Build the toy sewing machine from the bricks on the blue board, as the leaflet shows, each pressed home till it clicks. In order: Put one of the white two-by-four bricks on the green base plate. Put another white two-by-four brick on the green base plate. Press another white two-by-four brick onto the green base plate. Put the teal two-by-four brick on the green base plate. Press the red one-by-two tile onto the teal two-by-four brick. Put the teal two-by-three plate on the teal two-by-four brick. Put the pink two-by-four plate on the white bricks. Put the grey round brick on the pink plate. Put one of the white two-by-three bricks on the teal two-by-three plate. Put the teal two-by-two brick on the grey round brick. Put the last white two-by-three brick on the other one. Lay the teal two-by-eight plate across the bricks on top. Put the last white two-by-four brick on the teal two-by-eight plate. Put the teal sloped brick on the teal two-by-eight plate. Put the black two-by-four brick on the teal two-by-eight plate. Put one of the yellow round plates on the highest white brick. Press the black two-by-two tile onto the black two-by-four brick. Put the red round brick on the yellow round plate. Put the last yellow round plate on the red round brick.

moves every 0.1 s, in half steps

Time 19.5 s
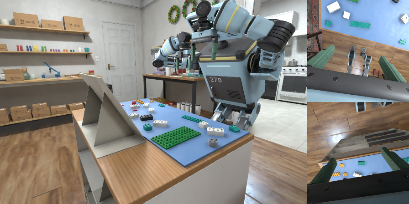C515 R554511537500600500558500419110e510492589 L560496448500600500442500582110e621476415

hold
B502502500
B507506501
B513513502
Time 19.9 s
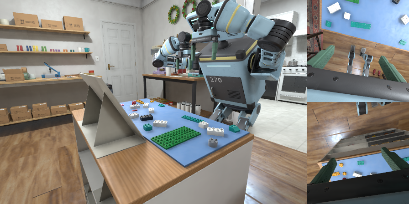C515 R554511535500600500559500419110e510492587 L560496446500600500442500582110e621476414

B519519503
B525525504
B530529505
B533532506
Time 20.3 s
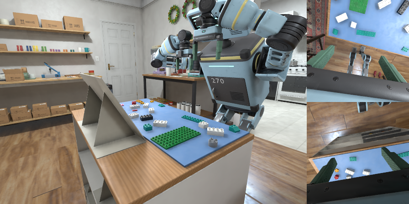C515 R551511518500600500560500420110e507492572 L559496429500600500441500581110e620476400

B535534506
B536535506
B535535506
B534534506
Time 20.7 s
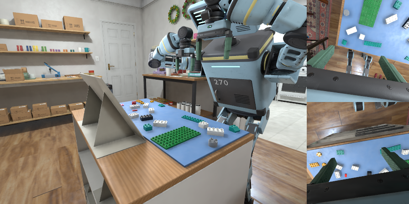C515 R548511495500600500561500421110e502492548 L557496406500600500440500580110e619476378

B531530505
B527526505
B522522504
B516516503
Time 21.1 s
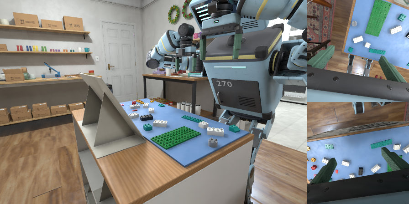C515 R546511478500600500562500422110e499492529 L556496389500600500439500579110e618476361

B510510501
hold
hold
hold
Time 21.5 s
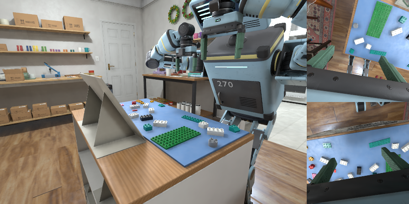C515 R546511477500600500562500422110e499492526 L556496387500600500439500579110e618476357

hold
hold
R490506503 L502512500
R481516512500504500500e502504538 L506524503500496500500e513498493
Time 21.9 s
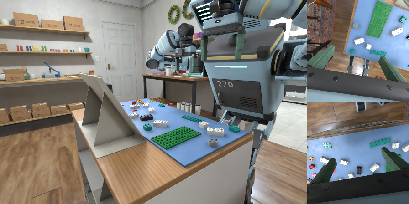C515 R544512477500600500562500421110e499493527 L556498387500600500438500579110e618477357

R464530522500512500500e505500574 L511548505500488500500e531496485
R447542529500518500468e512500599 L517566506500482500468e536496482
R433550537500522500500e521502612 L521586506500476500500e540500480
R428554539500526500500e529504612 L523592506500472500500e534508480
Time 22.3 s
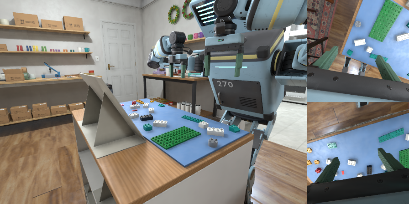C515 R532521483500600500550500413087e501493546 L560513388500600500427500569086e625476354

R426558542500528502500e532516599 L523598506500470500500e526526479
R424558542500528502500e534524583 L523598508502470500500
R424558540500528500500 L523598508502470500500
R426558540500528500500 L525596508500470500500
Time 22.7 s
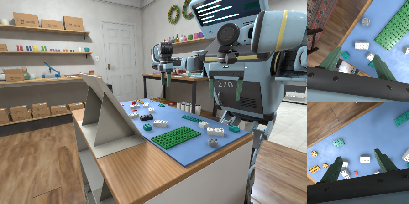C515 R516534492501600500531500405078e508498565 L565534390500600500414500550078e630484350

R426558542500528502500 L523592506500472500500
R426558542500528502500 L521588506500474500500
R426558542500528502500 L517574506500480500500
R426558540500528502500 L513558505500488500500
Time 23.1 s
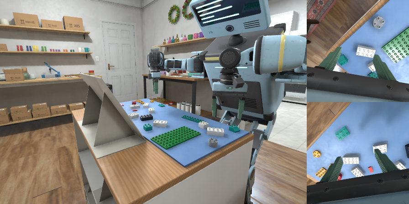C515 R500546501500600500510500401078e515502575 L569552391500600500406500535078e632493347

R428556539500528502500 L506540501
R431554537500526500500 L502524500
R445548530500520500500 L500512500
R460542520500512502500
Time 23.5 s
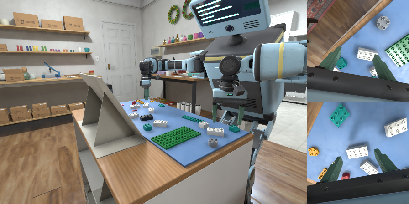C515 R487558508501600500493500400078e518504579 L569557391500600500406500534078e632496347

R479532510
R492522503
R498510500
hold
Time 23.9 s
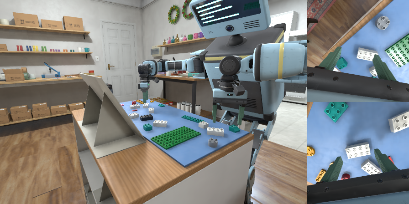C515 R485562509500600500492500400078e518505579 L569557391500600500406500534078e632496347

hold
R502514498
R504528498
R504532500
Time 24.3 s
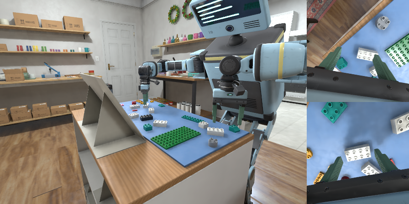C515 R485565509500600500492500400078e518505579 L569557391500600500406500534078e632496347

R502528500
R500520500
R500512498
R500506500
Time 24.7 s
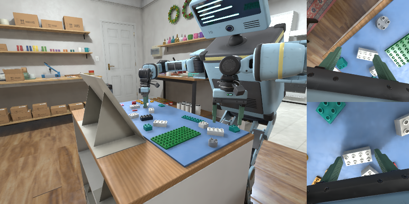C515 R485569509500600500492500400078e518506578 L569557391500600500406500534078e632496347

hold
hold
R500500500500500500460
R500500500500500500460
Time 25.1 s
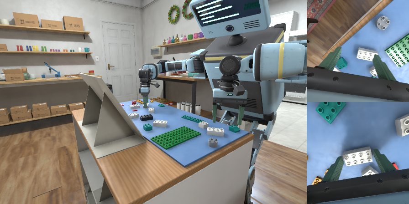C515 R485569509500600500492500400066e518506578 L569557391500600500406500534078e632496347

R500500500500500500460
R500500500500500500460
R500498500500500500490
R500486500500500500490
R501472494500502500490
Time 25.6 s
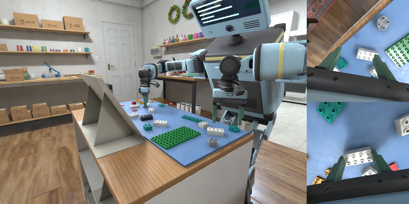C515 R485568509500600500492500400062e518506578 L569557391500600500406500534078e632496347

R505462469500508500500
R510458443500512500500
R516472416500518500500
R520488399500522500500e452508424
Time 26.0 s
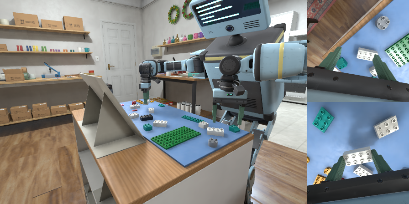C515 R487561498500600500483500401063e512507571 L569557391500600500406500534078e632496347

R521498391500522500500e451506408
R521500391500522500500
R523502391498524500500
R521498391498524500500
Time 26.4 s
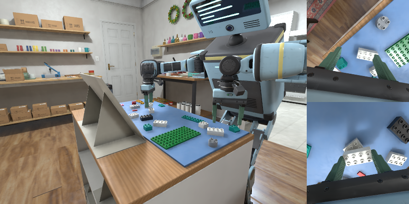C515 R492560474500600500467500406062e503509551 L569557391500600500406500534078e632496347

R521498393500522500500
R521500391500522500500
R521500391498522502500
R523500393498522502500
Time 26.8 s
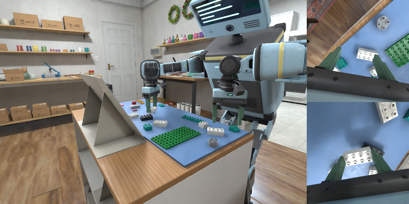C515 R497560451500600501451501413062e499512528 L569557391500600500406500534078e632496347

R523500393498522500500
R521500393500522500500e512494396
R521498391500524500500
R521498391498524502500
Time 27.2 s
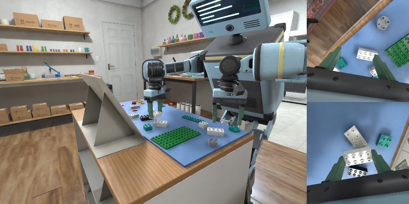C515 R502560428501600501437501423062e501511504 L569557391500600500406500534078e632496347

R521500393498522502500
R521500393498522500500
R521500393498522500500
R520500399498520502500
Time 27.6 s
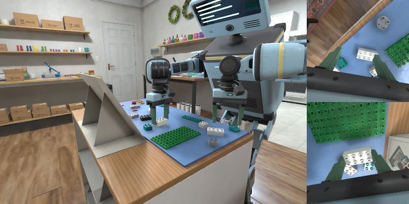C515 R507560405501600501424501435062e511510481 L569557391500600500406500534078e632496347

R515504414498516502500
R511512433500510502500
R506518463
R501520486498502500500
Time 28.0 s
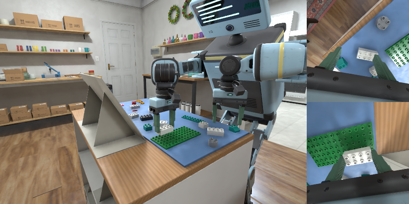C515 R510562390500600501419501441062e523509466 L569557391500600500406500534078e632496347

hold
hold
R500500500
hold
hold
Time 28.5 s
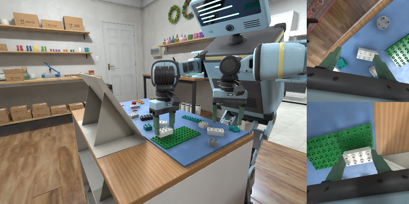C515 R510564390500600500419500442062e523510466 L569557391500600500406500534078e632496347

R502504502500498500500
R504510502500496500500
R502514500
R500514500
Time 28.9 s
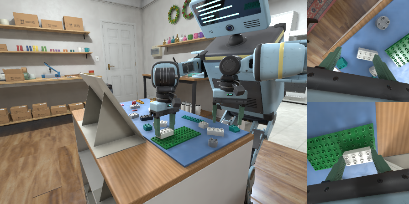C515 R510565390500600500420500440062e523511466 L569557391500600500406500534078e632496347

R500512500
R500510500
R500514500
R500522500
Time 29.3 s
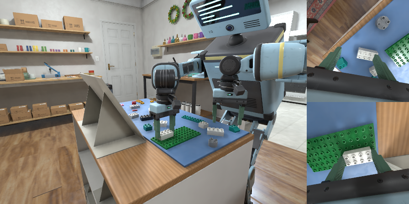C515 R510567390500600500420500440062e523511466 L569556391500600500406500534078e632496347

R500528500
R500532500
R500528500
hold
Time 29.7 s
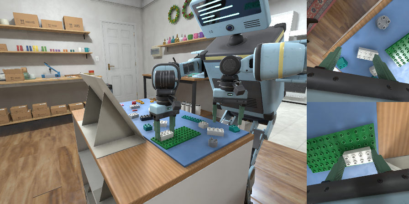C515 R510568390500600500420500440062e524512466 L570556392500600500406500534078e632496347

hold
R500516500
R500506500
R500502500
R500500500502498500510
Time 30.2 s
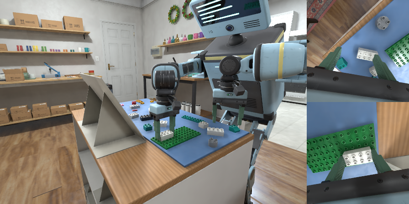C515 R510567390500600500420500440062e523512466 L569557391500600500406500534078e632496347

R500500500502498500506
R502500500500500500500
hold
R500498500
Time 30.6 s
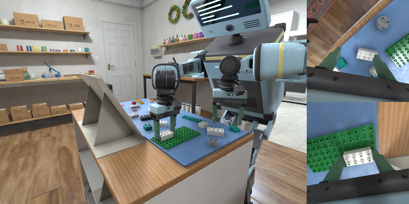C515 R510567390500600500420500440068e523512466 L569557391500600500406500534078e632496347

R500488500
R498474504 L498500502
R490462521500508500500 L493504511500498500500
R482456542500518500477 L484508520
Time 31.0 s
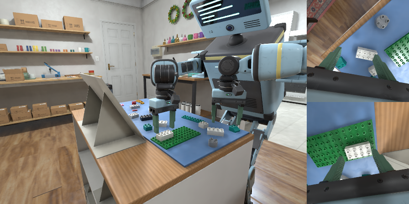C515 R509561393500600500418500443068e521510468 L568557393500600500406500533078e631496347

R472470565500528500500 L473514533
R470490579500534500500 L470518539
R466502586500536500500 L479520528
R466504586500538498500 L489516513
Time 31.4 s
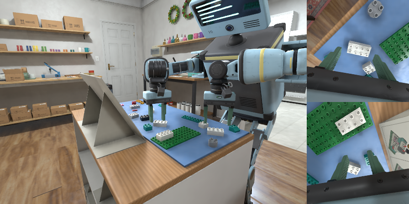C515 R502559410499600500406499466045e509510485 L563561399500600500406500533078e623498350

R468502584500538498500 L496510502
R468502584502538500500
R466502586502536500500
R466502586500536500500
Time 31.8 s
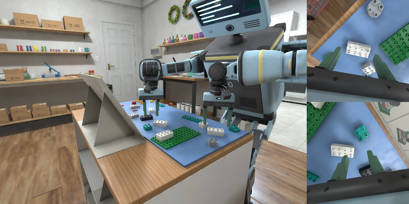C515 R495559428500600500400500493045e502512503 L563562399500600500406500533078e622499351

R466502586500538500500
R468502584500538500500
R468502584502536500500
R466502584502536500500
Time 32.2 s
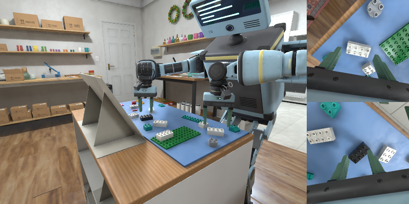C515 R488560447499600500402499521045e499512521 L563562399500600500406500533078e622499351

R466502584500536500500
R466502586500538500500
R466502586500538500500
R466500584500536500500
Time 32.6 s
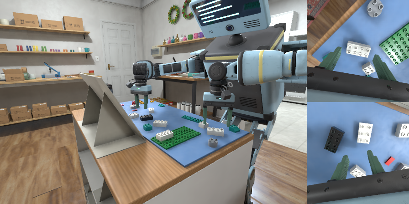C515 R480560465499600500412499547045e500512538 L563562399500600500406500533078e622499351

R468500584500536500500
R468502584502536500500
R466502586502536500500
R466502586500538500500
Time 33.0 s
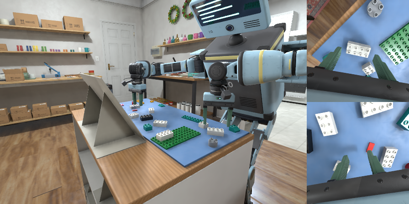C515 R473560483499600500428499570045e503511552 L563562399500600500406500533078e622499351

R466502586500538500500e522484560
R468502582500536500500
R471506573500528500500
R478512561500520500500
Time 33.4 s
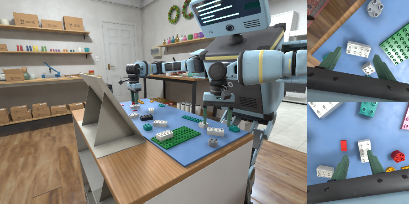C515 R467561500500600500447500585045e508509564 L563562399500600500406500533078e622498351

R486516538500510500500
R493516515
R498512502
hold
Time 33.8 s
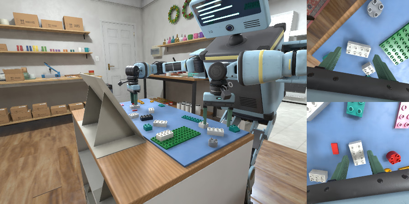C515 R465564503500600500449500586045e510509566 L563562399500600500406500533078e622499351

hold
hold
L500514502
R500500500 L498528504500502500500
L498534502
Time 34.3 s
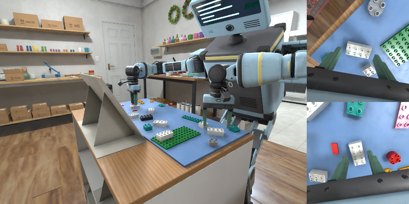C515 R465564503500600500449500586045e510509566 L563565400500600500406500534078e622500351

L500528500
L500522500
L500512500
L500506500
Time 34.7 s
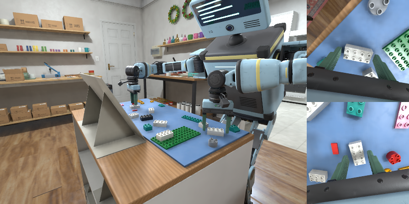C515 R465564503500600500449500586045e510509566 L563569400500600500406500534078e621503351

hold
hold
L500500500500500500460
L500500500500500500460
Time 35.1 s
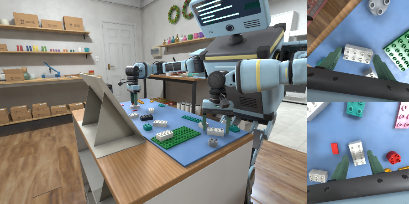C515 R465564503500600500449500586045e510509566 L563569400500600500406500534071e621503351

L500500500500500500460
L500500500500500500490
L500498500500500500490
L500486500500500500490
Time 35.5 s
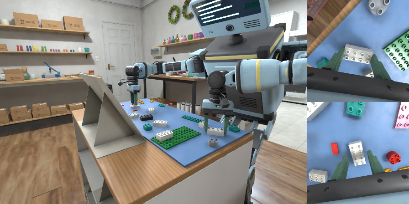C515 R465564503500600500449500586045e510509566 L563569400500600500406500534062e621503351

L498474498500498500500
L485462495500488500500
L471458491500478500500
L456468486500470500500
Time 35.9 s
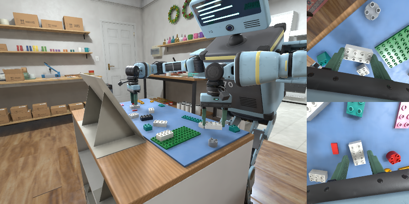C515 R465564503500600500449500586045e510509566 L558561398500600500403500523062e620500352

L446482481500466500500
L440490480500464500500
L440492480498464502500e466492522
L440494480498464502500e464492524
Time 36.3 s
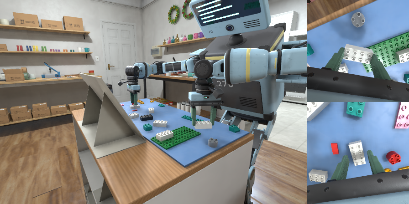C515 R465564503500600500449500586045e510509566 L546559394500600500400500497062e614498356

L440492480500464502500e466494523
L440492480500464500500
L440492480498464500500
L440492480498464502500
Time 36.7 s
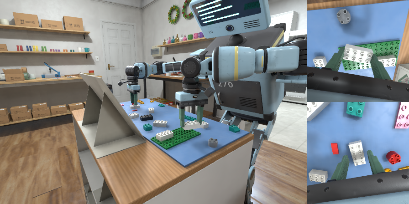C515 R465564503500600500449500586045e510509566 L533557390500600500405500470062e606497362

L440494480500464502500
L440494480500464500500
L442494480498466500500
L442500482498472502500
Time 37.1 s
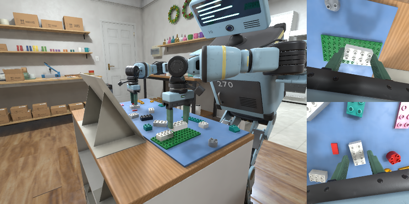C515 R465564503500600500449500586045e510509566 L520556385500600500416500446062e597498370

L448506483500480502500
L469514489500490500500
L487516495498496500500
L498512498
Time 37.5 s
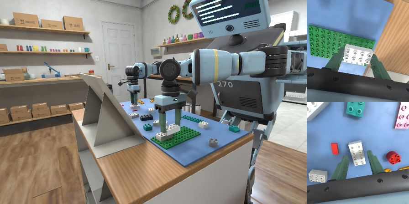C515 R465564503500600500449500586045e510509566 L514558384500600500420500440062e591500378

hold
hold
hold
L500506502500502502500
L498512504502502502500
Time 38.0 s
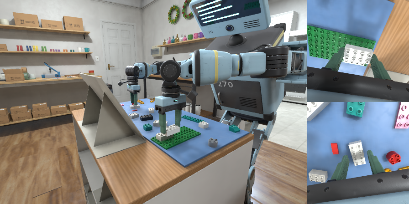C515 R465564503500600500449500586045e510509566 L514560384499600500419499441062e591501377

L500524502502502500500
L498532502
L498530502
L498520502
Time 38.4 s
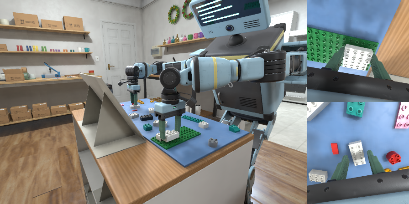C515 R465564503500600500449500586045e510509567 L514566384500600500419500441062e591504378

L500510502
L500508500
L500508500
L500508500
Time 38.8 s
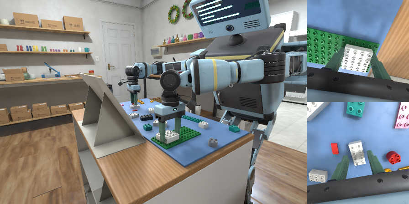C515 R465564503500600500449500586045e510509567 L514567384499600500419500441062e591505378

L500514500
L500522500
L500528500
L500532500
